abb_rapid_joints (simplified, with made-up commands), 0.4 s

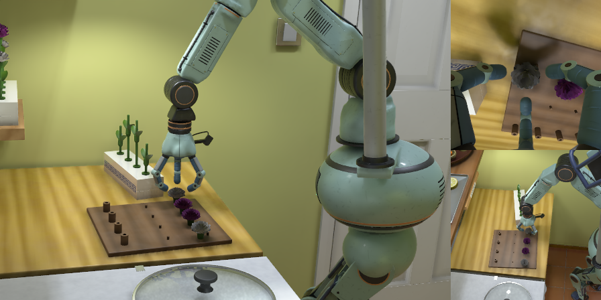R joints -32 38 107 -8 29 -76, 393 259 57, 0 0 -100, -43 91 0, 57, tips 0 -37 138, 32 18 138, -32 18 138. Torso joints 286. Base. Camera -255 1771 661, 31 -90 -29, -94 -34 6
MoveAbsJ [-31.9,38.4,106.5,-8.1,29.3,-76.4], v10, fine, tool0;
g_MoveTo 57.4;
Set_thumb [0.0,-36.6,138.2];
Set_index [32.0,18.5,137.9];
Set_middle [-31.7,18.3,138.3];
Set_torso [285.5];
Set_base [0.0,0.0,0.0];

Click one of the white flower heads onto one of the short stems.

MoveAbsJ [-31.7,41.1,106.1,-8.7,26.9,-75.9], v60, fine, tool0;
g_MoveTo 46.5;
Set_thumb [0.0,-31.6,132.2];
Set_index [27.0,15.5,131.9];
Set_middle [-26.6,15.7,132.9];
Set_base [-0.1,0.2,0.0];
